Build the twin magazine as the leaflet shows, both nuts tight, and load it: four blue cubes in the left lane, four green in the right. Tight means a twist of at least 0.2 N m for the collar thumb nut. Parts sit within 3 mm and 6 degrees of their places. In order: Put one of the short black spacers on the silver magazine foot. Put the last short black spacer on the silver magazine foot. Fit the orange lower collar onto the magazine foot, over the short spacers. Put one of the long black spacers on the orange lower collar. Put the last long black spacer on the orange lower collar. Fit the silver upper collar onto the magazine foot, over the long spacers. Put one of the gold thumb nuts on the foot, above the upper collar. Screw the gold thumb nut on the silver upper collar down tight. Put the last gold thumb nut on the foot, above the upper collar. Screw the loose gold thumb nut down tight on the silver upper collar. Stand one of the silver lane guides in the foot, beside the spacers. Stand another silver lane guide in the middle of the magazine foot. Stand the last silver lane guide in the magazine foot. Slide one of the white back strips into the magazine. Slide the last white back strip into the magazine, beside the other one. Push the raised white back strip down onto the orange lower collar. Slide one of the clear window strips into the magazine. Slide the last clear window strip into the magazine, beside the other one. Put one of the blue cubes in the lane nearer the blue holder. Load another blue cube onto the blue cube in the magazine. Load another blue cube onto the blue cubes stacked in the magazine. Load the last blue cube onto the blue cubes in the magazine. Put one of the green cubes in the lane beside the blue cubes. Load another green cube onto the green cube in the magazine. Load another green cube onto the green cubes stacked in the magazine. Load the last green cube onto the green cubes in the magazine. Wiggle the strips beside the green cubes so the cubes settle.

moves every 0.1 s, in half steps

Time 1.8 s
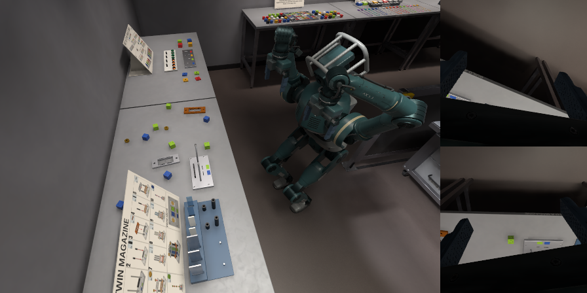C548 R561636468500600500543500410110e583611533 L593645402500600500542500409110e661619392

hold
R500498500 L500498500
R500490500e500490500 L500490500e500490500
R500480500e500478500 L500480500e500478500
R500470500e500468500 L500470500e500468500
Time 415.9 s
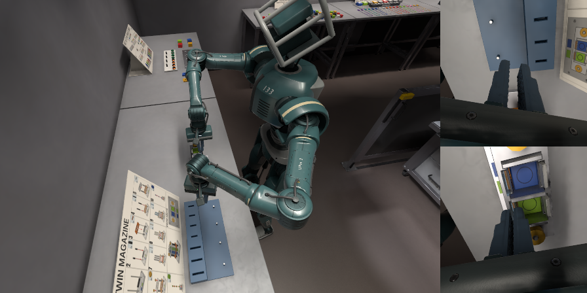C548 R474689415499600500402499482003e471615488 L481688348500600498401501517012e544628309

R500506500
R500508500
R500508500
R500506500500498497500
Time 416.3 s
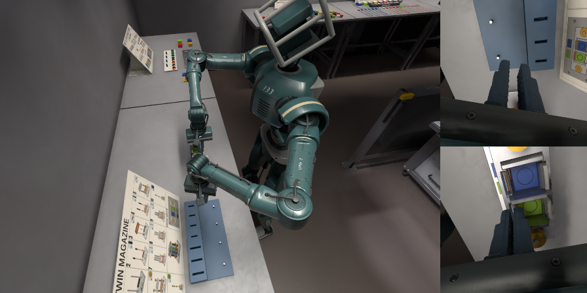C548 R474691415499600500402499482003e471616487 L481688348500600498401501517012e544628309

R500504500
R500502500500500500500
hold
hold
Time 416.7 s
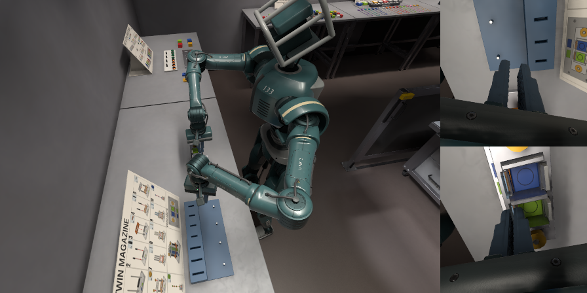C548 R474691415500600500402500482003e471617487 L481688348500600498401501517012e544628309

R500502500500500500523
hold
R500500500
hold
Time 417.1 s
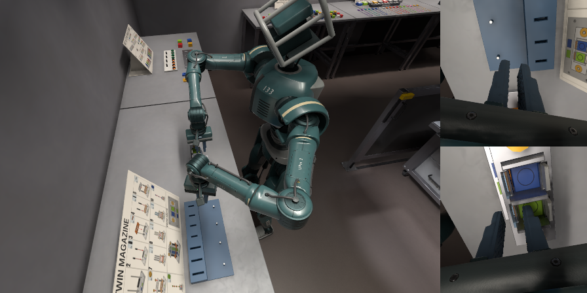C548 R474691415500600500402500482026e471617487 L481688348500600498401501517012e544628309

hold
hold
R500496500
R500482500
R500466500500496500500
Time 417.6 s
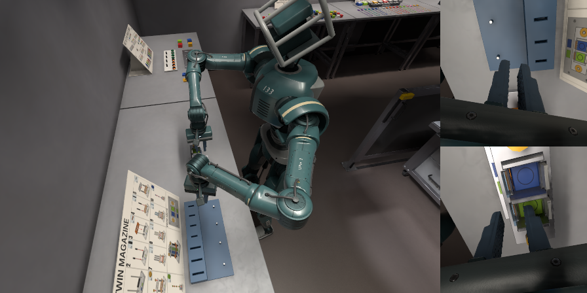C548 R474689415499600500402499482026e471616488 L481688348500600498401501517012e544628309

R506456501504478502500
R508456501510456502500
R512464498512440505500
R512478498514434507500e508474475
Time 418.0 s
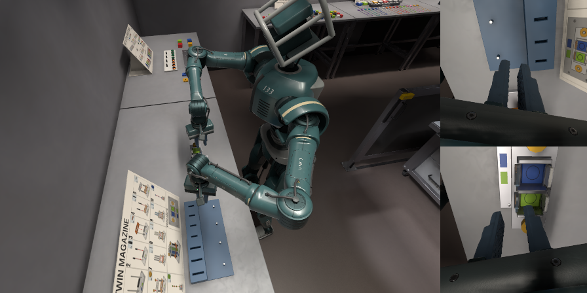C548 R475681415497600505411499455026e472611486 L481688348500600498401501517012e544628309

R513484497513432510500
R513484497512432511500
R513482497510430512500
R510482497509430514500
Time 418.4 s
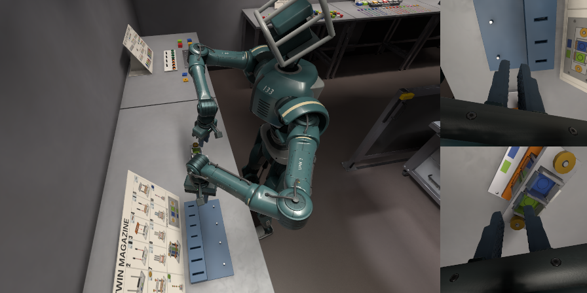C548 R478677415485598509445499416026e473606481 L481688348500600498401501517012e544628309

R511482494506430513500
R512482493504432515500
R512484493503436516500
R512486493501440514500
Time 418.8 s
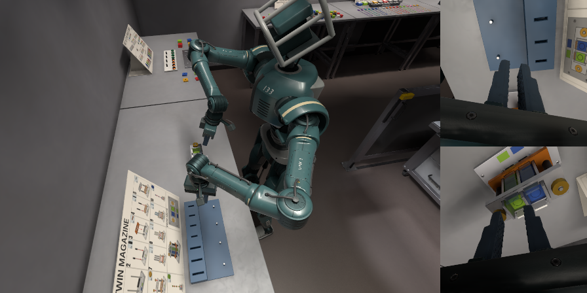C548 R480673413471596501493499400026e474602481 L481688348500600498401501517012e544628309

R509498492500454510500
R506508495499470506500
R502510499500486503500
R500504500500496500500
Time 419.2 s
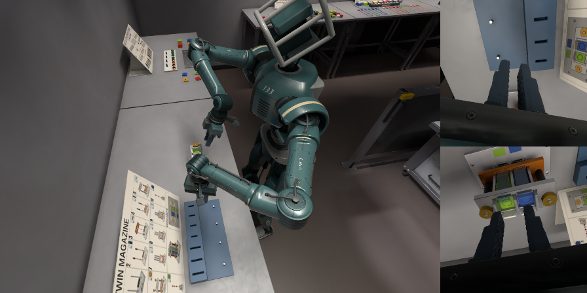C548 R482674412466594494518500402026e474602483 L481688348500600498401501517012e544628309

hold
hold
R494502502500514497492
R487506503501528494500
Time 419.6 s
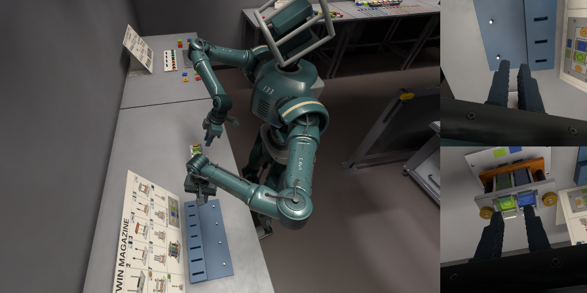C548 R481674412467594495514500401024e474602482 L481688348500600498401501517012e544628309

R480508504501546489500
R474510506499562486500
R471512506497572484500
R471514506497574484500e498514494
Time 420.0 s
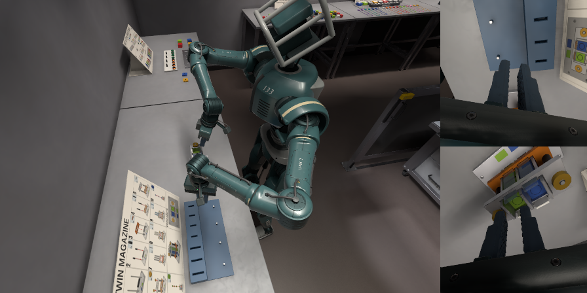C548 R476676414477597506472499404018e473606481 L481688348500600498401501517012e544628309

R471512503496574485500
R470512501491574486500
R470512501488574489500
R470512501487574490500
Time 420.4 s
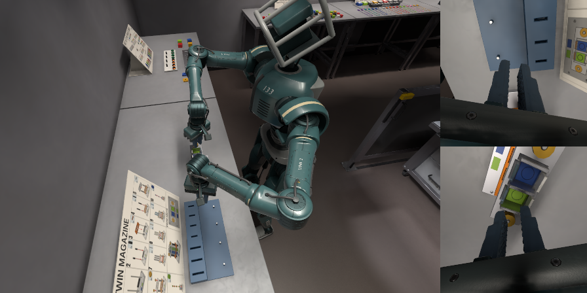C548 R470679414492599509425500433018e472609482 L481688348500600498401501517012e544628309

R470510499487574490500
R472512497486568493500
R477518498489550496500
R484524500493532498500
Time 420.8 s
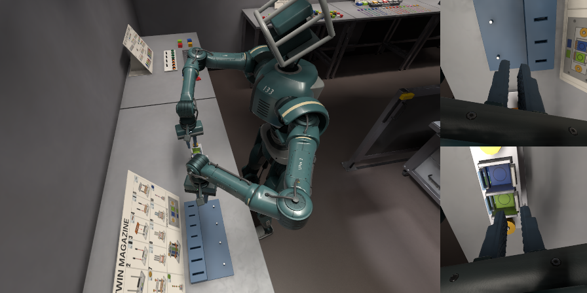C548 R464682414500600502403501476018e471613486 L481688348500600498401501517012e544628309

R494516499497514500500
hold
hold
R500510500
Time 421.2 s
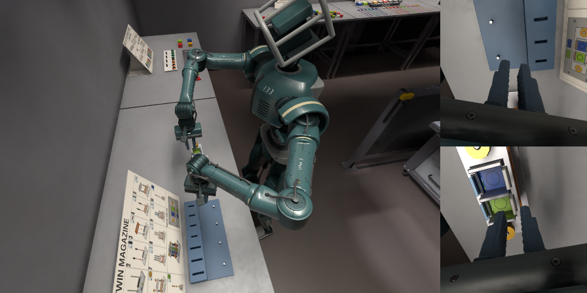C548 R463684414501600500402501483018e471615486 L481688348500600498401501517012e544628309

R500520500500500503500
R502524499
R502524499
R502526499
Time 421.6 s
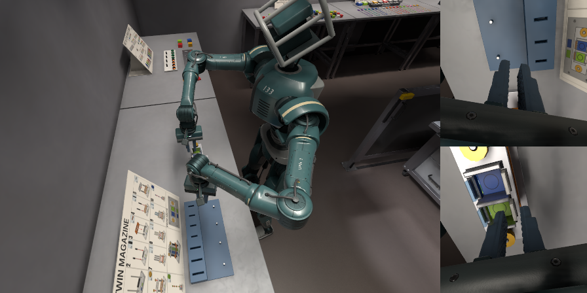C548 R463688414499600500401500483018e471617486 L481688348500600498401501517012e544628309

R502522499
R500512500
hold
hold
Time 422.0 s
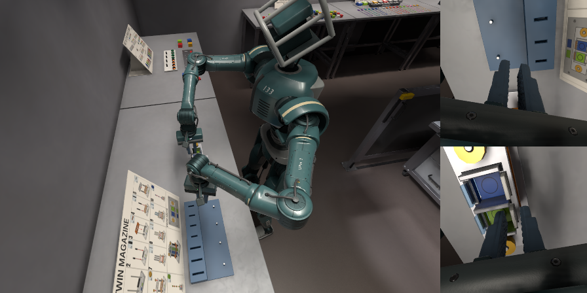C548 R464691414499600500402500483018e471618485 L481688348500600498401501517012e544628309

R500500500500500500482
hold
hold
hold
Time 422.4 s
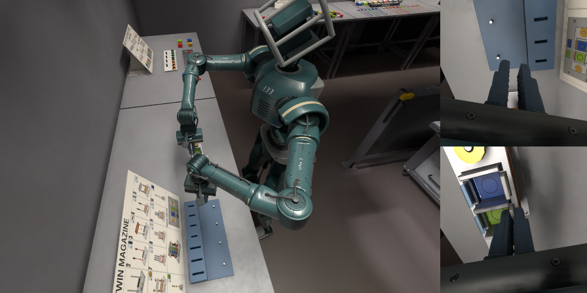C548 R463691414499600500401500483004e471618485 L481688348500600498401501517012e544628309

hold
hold
R500496500
R500492500
R500490500
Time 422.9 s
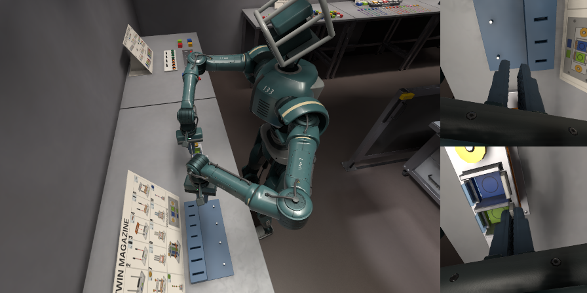C548 R464690414499600500402500483003e471618485 L481688348500600498401501517012e544628309

R500490500
R500494500500500497500
R500498500502500493500
R499502498502500493500
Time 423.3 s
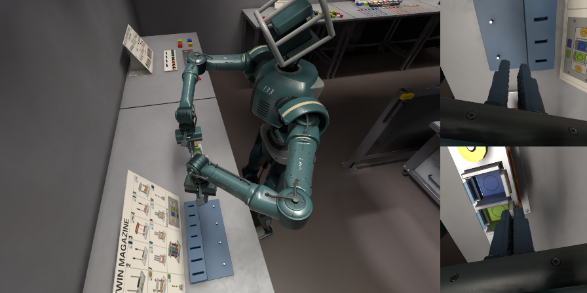C548 R463689413503600501402503483003e471618485 L481688348500600498401501517012e544628309

R499502498502500493500
R500500500
hold
R500500500498500504500
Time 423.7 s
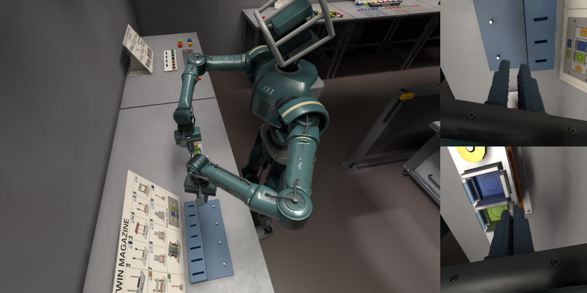C548 R463689413504600502402505483003e471619485 L481688348500600498401501517012e544628309

R501500502498500507500
R501500502498500507500
R500500500499500506500
hold
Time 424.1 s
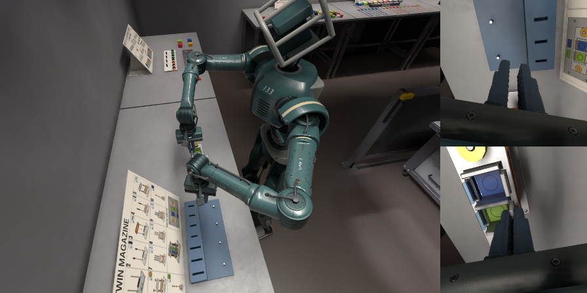C548 R463689414500600501402500483003e471618485 L481688348500600498401501517012e544628309

R502502499
R500504500
R500508500
R500508500
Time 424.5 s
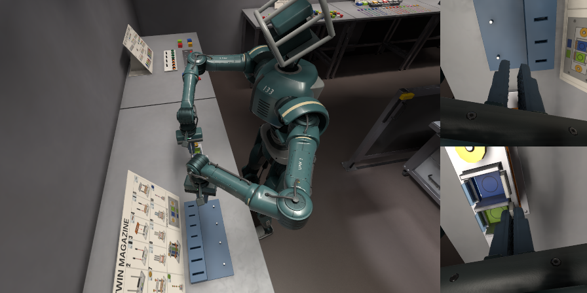C548 R463691414500600501402500483003e471618485 L481688348500600498401501517012e544628309

R500506500
R500504500
R500504500
hold
hold
